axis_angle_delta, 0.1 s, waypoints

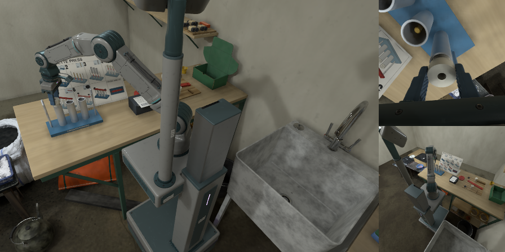R 593 359 179, 7 10 -99, -80 59 0, 38. Base. Camera -500 478 866, 54 -54 -65, -63 -77 11

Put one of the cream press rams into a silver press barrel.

position: -0.1 -0.1 -1.1; gripper: 2.8
base: 0.0 0.0 0.0
